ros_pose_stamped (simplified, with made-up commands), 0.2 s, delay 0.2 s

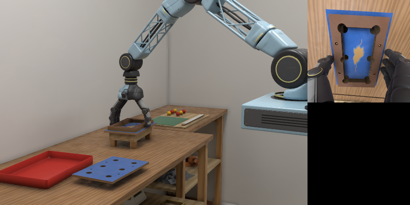R 818 -106 102, 1 0 -100, 98 18 1, 145, tips 0 -85 176, 30 83 178, 0 83 178, -30 83 178. Camera -265 1536 495, 50 -85 -15, -86 -50 0
pose: {position: {x: 0.8177, y: -0.1059, z: 0.1022}, orientation: {x: 0.642, y: 0.767, z: 0.003, w: 0.001}}
gripper: {position: 0.1450}
thumb: {thumb_x: 0.0000, thumb_y: -0.0855, thumb_z: 0.1757}
index: {index_x: 0.0303, index_y: 0.0828, index_z: 0.1779}
middle: {middle_x: 0.0000, middle_y: 0.0828, middle_z: 0.1779}
ring: {ring_x: -0.0303, ring_y: 0.0828, ring_z: 0.1779}

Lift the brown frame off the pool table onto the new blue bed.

pose: {position: {x: 0.8178, y: -0.1059, z: 0.1001}, orientation: {x: 0.642, y: 0.767, z: 0.003, w: 0.002}}
gripper: {position: 0.1345}
thumb: {thumb_x: 0.0000, thumb_y: -0.0811, thumb_z: 0.1764}
index: {index_x: 0.0303, index_y: 0.0767, index_z: 0.1790}
middle: {middle_x: 0.0000, middle_y: 0.0768, middle_z: 0.1789}
ring: {ring_x: -0.0303, ring_y: 0.0768, ring_z: 0.1789}
